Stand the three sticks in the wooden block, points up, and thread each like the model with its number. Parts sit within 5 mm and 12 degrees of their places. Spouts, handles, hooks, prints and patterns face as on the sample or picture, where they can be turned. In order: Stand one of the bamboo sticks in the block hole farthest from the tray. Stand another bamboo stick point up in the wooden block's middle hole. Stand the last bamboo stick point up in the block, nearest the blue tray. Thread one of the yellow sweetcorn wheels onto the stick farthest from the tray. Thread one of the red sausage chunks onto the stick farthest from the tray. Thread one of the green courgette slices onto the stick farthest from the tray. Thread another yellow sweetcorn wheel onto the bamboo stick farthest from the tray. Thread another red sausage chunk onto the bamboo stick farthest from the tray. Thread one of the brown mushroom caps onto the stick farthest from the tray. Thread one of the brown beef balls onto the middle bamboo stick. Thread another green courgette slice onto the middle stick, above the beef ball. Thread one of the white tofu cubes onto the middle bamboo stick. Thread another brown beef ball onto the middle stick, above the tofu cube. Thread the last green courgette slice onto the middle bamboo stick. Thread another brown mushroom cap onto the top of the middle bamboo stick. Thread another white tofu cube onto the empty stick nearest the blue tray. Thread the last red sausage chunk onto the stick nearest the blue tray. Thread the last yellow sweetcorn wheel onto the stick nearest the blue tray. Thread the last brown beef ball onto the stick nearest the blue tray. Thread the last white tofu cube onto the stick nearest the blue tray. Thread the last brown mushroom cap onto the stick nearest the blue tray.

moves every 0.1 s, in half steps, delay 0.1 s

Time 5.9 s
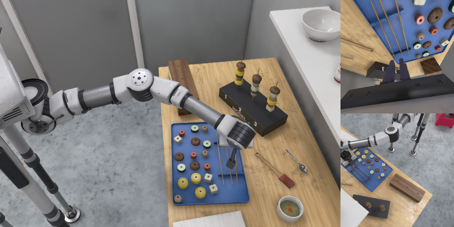C547 R548732423504584554400499509013e469674435

R511510506
hold
hold
hold
hold
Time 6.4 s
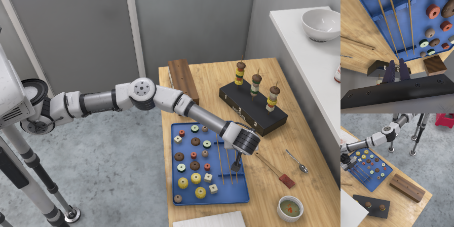C547 R551734425505582557400500509013e469675434

R502500500
hold
hold
hold
R500528502
R502556502
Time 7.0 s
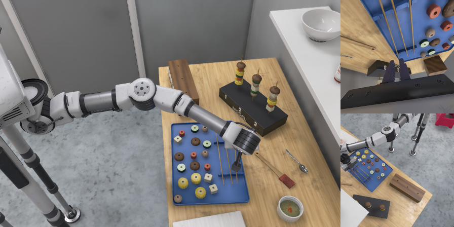C547 R551736425506582557400500509013e469676434

R503578505
R504578503
R500566502
R500546500
R500522500
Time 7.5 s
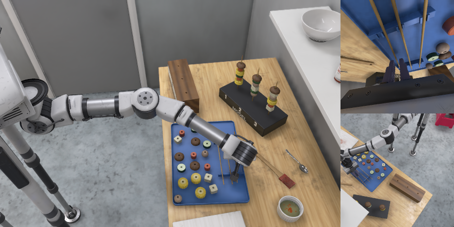C547 R552753426505582557400500509013e470685432

hold
hold
R502498500498500500496
hold
R500500500500500500496
